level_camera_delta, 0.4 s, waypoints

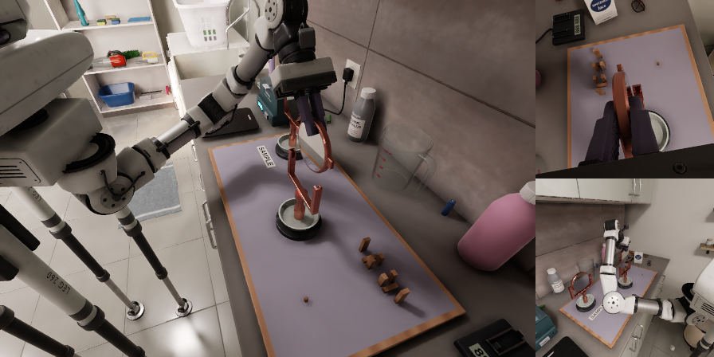R 89 261 427, 25 75 -61, -93 1 -37, 12. Base. Camera 572, -1 67 74, 100 1 0

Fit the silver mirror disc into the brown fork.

R494541507501508501488
